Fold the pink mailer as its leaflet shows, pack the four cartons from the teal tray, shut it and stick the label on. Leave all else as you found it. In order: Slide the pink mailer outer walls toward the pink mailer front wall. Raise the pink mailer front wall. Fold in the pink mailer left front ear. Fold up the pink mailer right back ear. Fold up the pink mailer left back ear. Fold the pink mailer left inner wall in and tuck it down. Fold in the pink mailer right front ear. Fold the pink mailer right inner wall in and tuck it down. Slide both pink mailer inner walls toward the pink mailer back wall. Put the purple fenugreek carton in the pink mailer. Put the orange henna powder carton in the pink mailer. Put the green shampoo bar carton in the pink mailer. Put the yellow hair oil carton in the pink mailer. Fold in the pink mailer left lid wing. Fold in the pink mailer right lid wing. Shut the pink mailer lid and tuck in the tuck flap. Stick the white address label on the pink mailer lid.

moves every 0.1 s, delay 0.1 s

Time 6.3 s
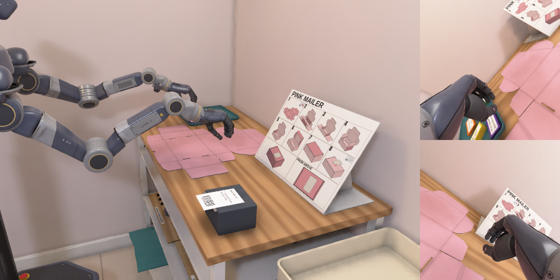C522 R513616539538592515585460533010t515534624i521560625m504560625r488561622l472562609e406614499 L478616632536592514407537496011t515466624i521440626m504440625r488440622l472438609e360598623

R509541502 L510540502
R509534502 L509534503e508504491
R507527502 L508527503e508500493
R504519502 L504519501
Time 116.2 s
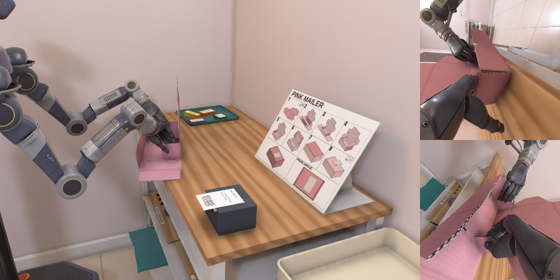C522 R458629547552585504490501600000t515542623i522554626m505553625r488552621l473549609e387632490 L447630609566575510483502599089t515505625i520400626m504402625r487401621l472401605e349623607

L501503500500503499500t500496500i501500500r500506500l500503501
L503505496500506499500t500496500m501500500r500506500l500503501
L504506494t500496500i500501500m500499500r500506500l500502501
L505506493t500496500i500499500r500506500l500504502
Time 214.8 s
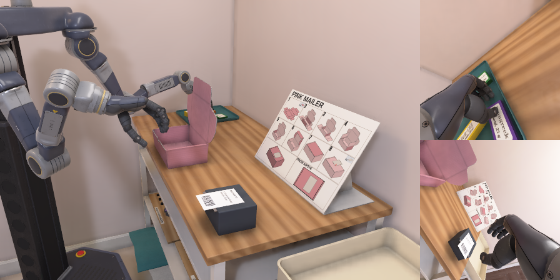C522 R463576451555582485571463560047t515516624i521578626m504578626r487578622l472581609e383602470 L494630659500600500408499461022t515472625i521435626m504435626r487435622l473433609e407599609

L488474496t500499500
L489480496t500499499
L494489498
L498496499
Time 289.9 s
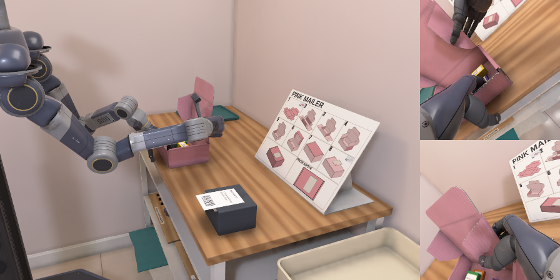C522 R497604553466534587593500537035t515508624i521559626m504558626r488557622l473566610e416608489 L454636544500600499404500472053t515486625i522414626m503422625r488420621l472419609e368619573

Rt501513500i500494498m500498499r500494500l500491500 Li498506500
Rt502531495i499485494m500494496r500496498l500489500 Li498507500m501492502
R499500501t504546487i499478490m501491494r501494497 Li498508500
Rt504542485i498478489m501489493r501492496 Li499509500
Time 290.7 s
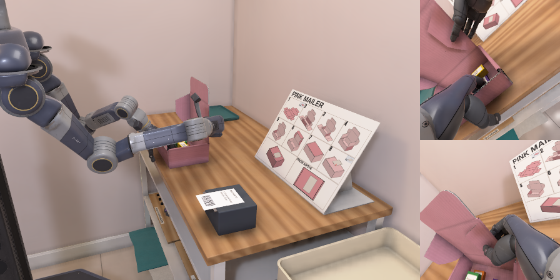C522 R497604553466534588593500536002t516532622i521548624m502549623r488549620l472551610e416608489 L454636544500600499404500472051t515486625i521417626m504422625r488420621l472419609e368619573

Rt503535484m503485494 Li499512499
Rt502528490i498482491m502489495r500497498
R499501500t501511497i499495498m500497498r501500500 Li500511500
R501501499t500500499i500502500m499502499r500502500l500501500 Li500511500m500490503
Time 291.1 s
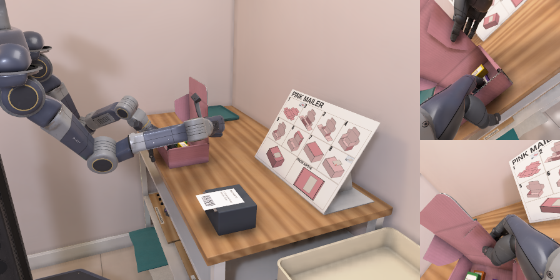C522 R497604553466534588593499536002t516529623i521546624m503547625r488548619l473549610e416608489 L454636544500600499404500472051t515486625i520419625m504422625r488420621l472419609e368619573

R503502495t500499499i501506501m500504499r500503500l500503500 Li500511499
R506501490t500498499i501507501m499504499r500504500l499505500 Li500512499m500490502
R508500483t500497500i501506501m499505500r500505501l500506500
R509500478t500490501i501517499m500516501r500515501l499519500 Li501506500
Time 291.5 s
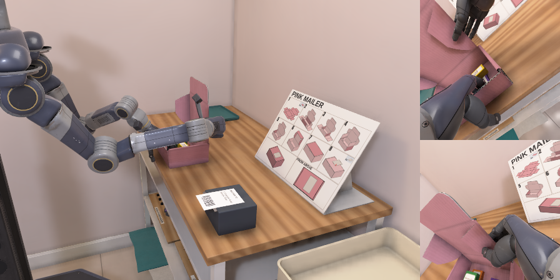C522 R499604550466534587593500537010t516525623i521550626m503551624r488551620l472552609e418607487 L454636544500600499404500472047t515486625i520427625m505420625r488420621l472419609e368619573

R508500475t499481501i500533497m499521501r498525502l500524500 Li501503500m499491503
R507500473t499479500i500533496m501525501r499522501l499522501 L497511500i501501500
R507499472t499490500i499520499r500513501l500513500 L497506499499499504500i501500500
R506498474499500499500t500501500i500504501m502510500r501509500l501509499 L498497498499498504500i501499500
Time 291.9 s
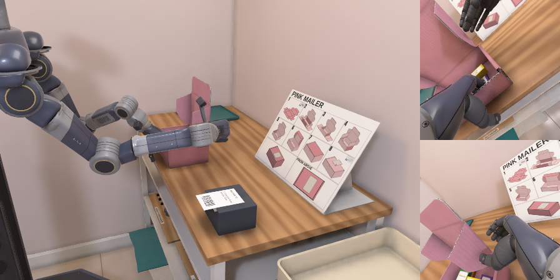C522 R502604539466534587593500536057t515507624i521582623m502575626r487575622l472577610e421607484 L453636544499600499404499472047t515486625i521427625m505420625r488420621l472419609e368619573

R501487483494501496500t500507501 L497482498i500496500m499492502
R496475492488502493500r500504500 L496466498i500494501m499497501e523487508
R492465495485502490500i500499501 L494456498i500495500m500506498
R490460496485502490500 L493455500i500497500m500509498
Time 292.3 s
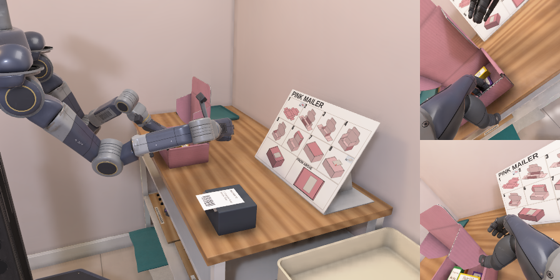C522 R503597532471547583594497534055t515512625i521582625m504581626r488582622l473584609e423606483 L453626543496600499405496470053t515486625i521423626m503412628r488420621l472419609e377615575

R491459497485502491500 L492463508498500500500m501507498
R492459499485502491500 L491472519497499499500
R492459503485502490500 L489478532494498498500
R492459507485502490500 L487482542491497497500
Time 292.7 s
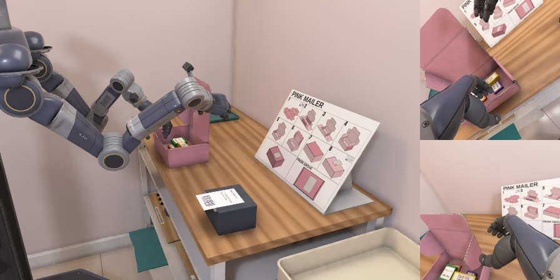C522 R500580530482569570594491532054t515512625i521581626m504581625r487582622l473584609e429600485 L449611548498600495405496469050t515486625i521421625m504420625r488420621l472419609e379612579

R492460512485502491500 L486488548490497496500
R492462517485502491500 L487494550490497495500
R493467524485502490500 L489498550490497495500e474508508
R494473530485502490500 L491499550490497495500e478505508
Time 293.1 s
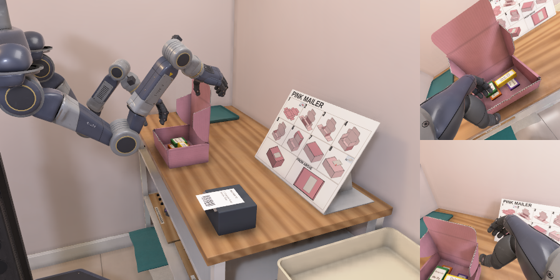C522 R498564536496585553594485532054t515512625i521581626m504581625r487582622l473584609e435588491 L444606569505598480406498465050t515486625i521421625m504420625r488420621l472419609e367616583

R494480535485502491500 L495501551490496496500
R494486538485502491500 L500504548490496496500
R494494539485502490500 L513509535490497495500
R493500537486502490500 L525514521490497495500
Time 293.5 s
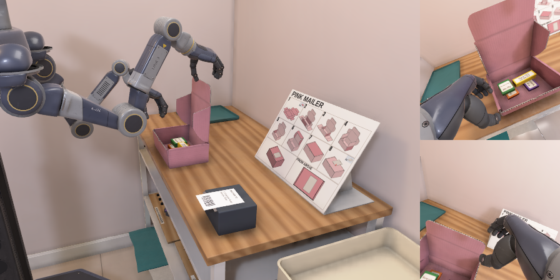C522 R496556551510595531592480533054t515512625i521581626m504581625r487582622l473584609e436578498 L444607590513593465408498461050t515486625i521421625m504420625r488420621l472419609e363617585

R494504530487502491500 L526514506493497497500
R495505522488502492500 L521511495497498498500
R496504513492501494500 L513507492
R498501505497500497500 L506503495
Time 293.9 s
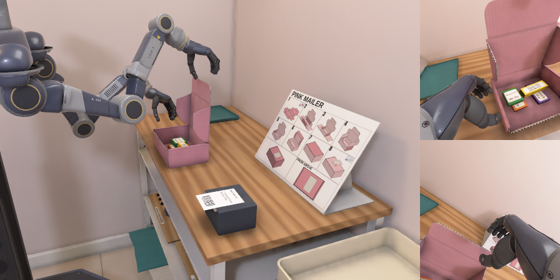C522 R495558563523597511590475535054t515512625i521581626m504581625r487582622l473584609e434574503 L454613593518588457409498459050t515486625i521421625m504420625r488420621l472419609e364617584

R499501501499500499500 L502500497500500500500
R499500499
L499500499
hold
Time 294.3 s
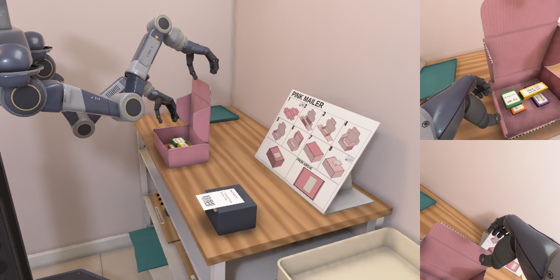C522 R495558564524597509590474535054t515512625i521581626m504581625r487582622l473584609e434574504 L455614592517588456409498459050t515486625i521421625m504420625r488420621l472419609e364616584

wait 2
R499499497
L499499498
R499499497
hold
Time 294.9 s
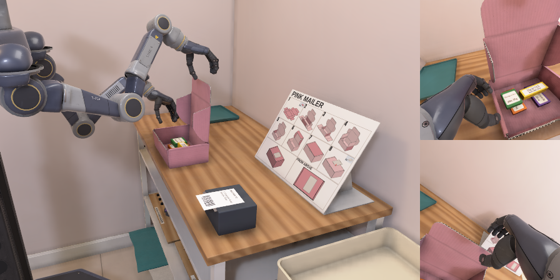C522 R495558564524597509590474535054t515512625i521581626m504581625r487582622l473584609e434574503 L455613592518588457409498459050t515486625i521421625m504420625r488420621l472419609e364617584

hold
R498500499t500502500i500498500m500497500r500497500l500497500 L502503496t500503500i500497500m500498500r500497500l500497500
R498501500t500505500i500497500m500498500 L505507492500499500500t500511500i500489500m500489500r500489500l500489499
R500510500t501519497i500490499m500495499r500497500 L504509492t500519500i500482500m500482500r500483500l500483496
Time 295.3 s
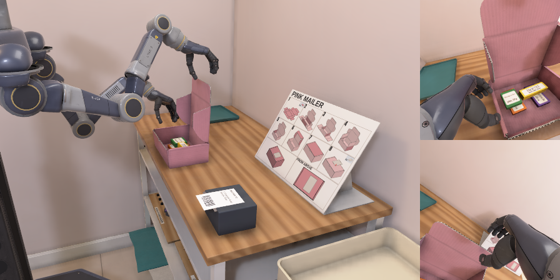C522 R494558564524597509590474535052t515513625i521581626m504580626r487581622l473582609e434574504 L456615591518588457409498458053t515487625i521420625m504419625r488419622l472417609e364617583

R502520499t500506499i500496499m500498499 L501510495i500484500m500484500r500485500
R503525499t500498500i499500500m500499500 L500513498r500491500
R502523500i500504500 L499513499
R501514500t500494501 L498512497
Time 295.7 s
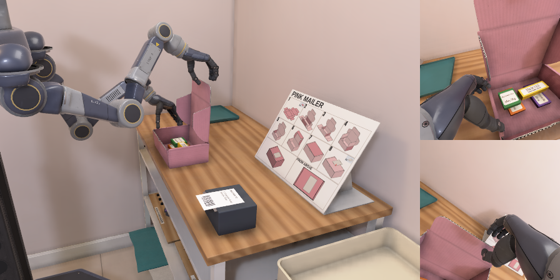C522 R495567564524597509590474535042t515520624i521576625m504577625r487579622l473581609e432581501 L457618590518588457409498458089t518505625i522402625m504402626r488402622l472401605e363618581

Lt496500499
Lt494500499i498500500
Lt493500499
hold
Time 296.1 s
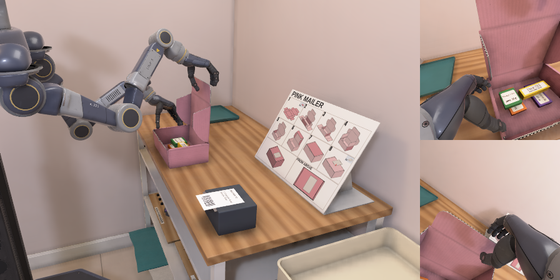C522 R495570564524597509590474535047t515516625i521578625m504578625r487579622l473581609e432581501 L457618590518588456409498458089t519505624i522401625m504401625r488401622l472401605e363618582

Lt492499500i497501500
Lt491499500
R501499500
L499512496t490499499
hold
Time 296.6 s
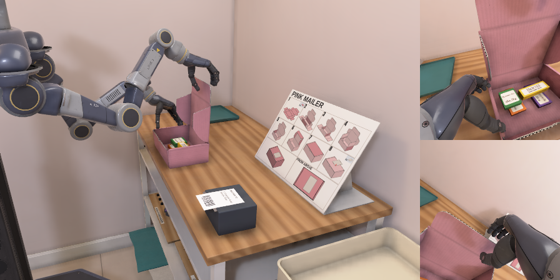C522 R496569564524597509590474535047t515516625i521578625m504578625r487579622l473581609e432581501 L457618590518588456409498458089t518506624i521401625m504401625r488401622l472401605e363618582

Lt490499499
Lt489498500
Rt500506500i500495500m500495500r500495500l500495500
Lt488498500
Rm500495500r500495500l500495500 Lt488498499
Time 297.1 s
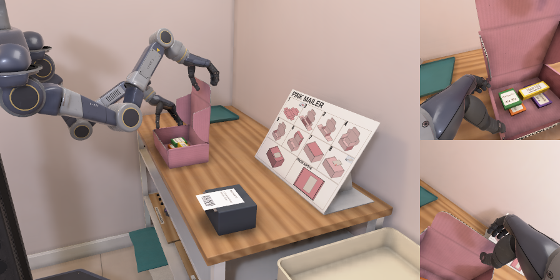C522 R496569564524597510590474535042t515518625i521576625m504575625r487576622l473578609e432581501 L457618590519588456409498458089t517506624i521402625m504401625r488401622l472401605e363618582

Rt500505500i500496500m500495500r500494500l500495500
Rt500504500i500496501m500495500r500495500l500495500 Lt487498499
Rt500505500m500495500r500494500l500495500 Lt487497499
Rt500505500i500496500m500495500r500494500l500495500
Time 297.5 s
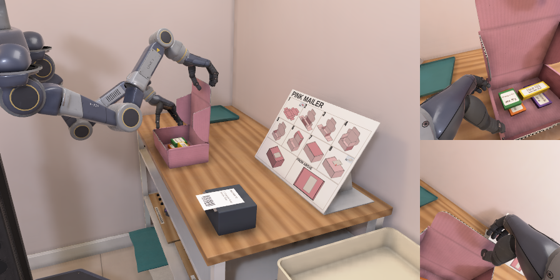C522 R496569564524597510590474535032t515524625i521571625m504570625r487570622l473573609e432581501 L457618590519588456410498457089t517506624i521401625m504401625r488401622l472401605e363618582

Rt500505500i500493500m500495500r500494500l500495500 Lt487497499
Rt500505500i500493500m500495500r500494500l500495500 Li499501501
Rt500505500i500494500m500495500r500494500l500495500 Lt486497499
Rt500505500i500493500m500495500r500494500l500495500
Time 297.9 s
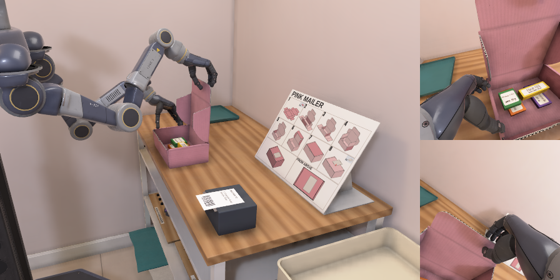C522 R496569564524597510590474535018t515530625i521564626m504563625r487562622l473566609e432581501 L457618590519588456410498457089t516505624i521401626m504401625r488401622l472401605e363618581

Rt500505500i500493500m500495500r500494500l500495500 Lt486497499
Rt500505500i500493500m500495500r500494500l500495500
Rt500506500i500493500m500495500r500494500l500495500 Lt485496499
Rt500506500i500494500m500495500r500495500l500495500
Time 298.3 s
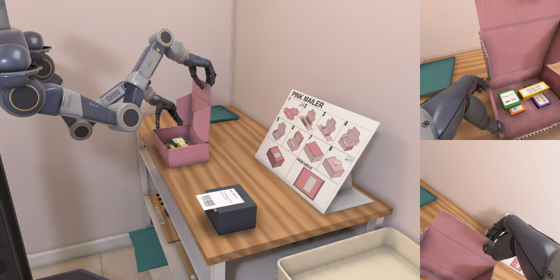C522 R496569564524597510590474535006t515536625i521556626m504557625r487555622l473560609e432581501 L457618590519588456410498457089t516505624i521402626m504401625r488401622l472401605e363618581

Rt500501499m500495500r500499499l500495500 Li499500499
Rt500508497i499494498m500499499r500497499l500492500
Rt502522491i499488495m500497497r501496498 Lt485496499
Rt504535483i498484492m500494496r501496498l501498499 Li500501500
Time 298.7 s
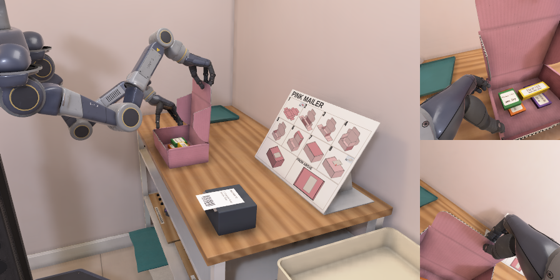C522 R496569564524597510590474535001t515535625i521551626m504552625r487552622l472553610e432581501 L457618590518588456410497457089t516505624i520401625m504401625r488401622l472401605e364618582

Rt505539480i499484491m500493496r501496498l501498499
Rt505540480i497485492 Lt484496498
Rm501495498r500498499l500499500
R499500499502500496500t505537481i498483492m501493497r500496498l502497499
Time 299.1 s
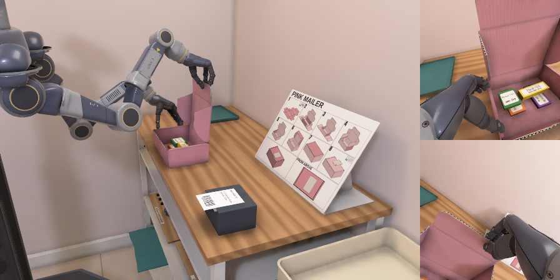C522 R496569564524597509590474536000t515538624i520550625m503551623r488552621l472554610e432581501 L457618590518588456410497457089t516505624i521401625m504401625r488401622l472401605e364618582

R497501497505500489500t505535482
R494501496507501484500
R491502496507501483500 Lt484495499
R491502496507501485500 Li500502501
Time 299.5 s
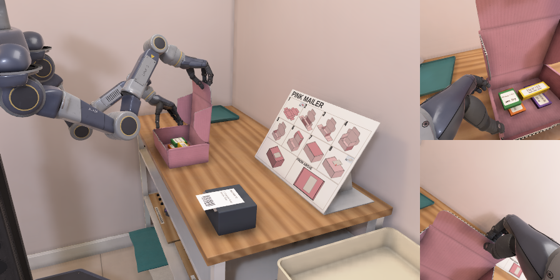C522 R494569564540590516584457534000t515538624i523551626m503552624r487552621l472555610e428592496 L457618590518588456410497457089t515505624i521401625m504401625r488401622l472401605e364618582

R493502497506501488500
R495503497505501490500
R495503497504501491500
R496504498504501491500m501491495
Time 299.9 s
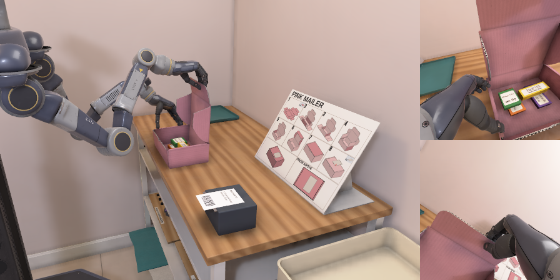C522 R491570562555581522575441531000t515538624i523551626m503552624r487552622l472555610e424601490 L457618590518588456410497457089t515505624i521401625m504401625r488401622l472401605e364618582

R496504498505501490500 Li501502501
R495505497505501490500 Lt483495499
R496505497504501491500 Li501503500
R496506497505501489500
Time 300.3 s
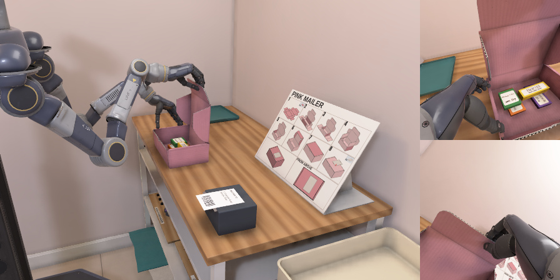C522 R489570562566571526565429527000t515538624i523551626m502551624r487552622l472555610e420607485 L457618590519588456410497457089t516505625i521401626m504401625r488401622l472401605e364618582

R493509496507501486500 Lt490496500i500501500
R491512494508501483500 Lt497492501i500503501m500502500
R491514494508501483500 Lt499486502i499506502m500504500
R492516495508501483500 Lt499483502i499507502m500505500
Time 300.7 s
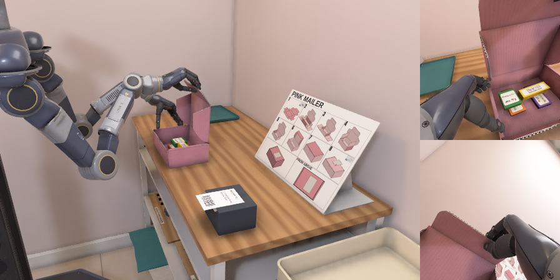C522 R485573560579552532548415520000t515539624i523551626m502552624r487552622l472555610e411616477 L457618590518588456410497457088t517504625i522401626m504402625r488401622l472401605e364618582

R493519495508501483500 Lm500503500
R495522495508501484500i496481491m502490494l502495498 Lt497485501i498507501
R497523496508501484500 Lt496488501i498506501m500499500
R499523498507500486500 Lt496490501i498505501
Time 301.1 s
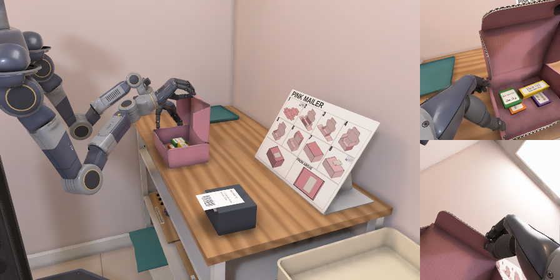C522 R482577559589530535527405511000t515539624i523551626m502551624r487552621l473553610e404620470 L457618590518588456409497458085t519503625i523401626m504406625r488401622l472401605e364618582

R503523499505500489500m503490494l501499499 Lt496492501m500498500
R506521500504500492500 Lt496494500i498503500m500498500
R507519501503500495500 Lt496496500m500498500
R507516501502500497500m502490495r501497499l499501501 Li498502500
